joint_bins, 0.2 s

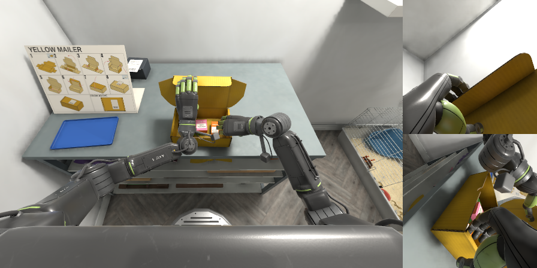R joints 13 23 -18 113 48 -71 -71, 468 -121 62, 55 -1 -83, 2 100 0, 41, tips 15 18 125, 20 75 125, 3 74 125, -12 72 121, -28 77 109. L joints 36 19 -72 87 -91 -69 112, 568 27 213, 100 -4 -4, -4 1 -100, 48, tips 15 -18 124, 22 -81 123, 5 -81 125, -13 -75 121, -28 -75 110. Torso joints 448. Base. Head 0 56. Camera 93 -1 605, 55 0 -83, 0 -100 0

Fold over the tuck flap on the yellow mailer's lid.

128 128 128 128 128 128 128 111 128 128 128 129 127 128 128 128 128 128 128 128 128 128 128 128 128 128 128 128 128 128 115 128 128 128 128 132 130 128 131 128 128 128 128 129 123 127 128 128 128 128 128 128
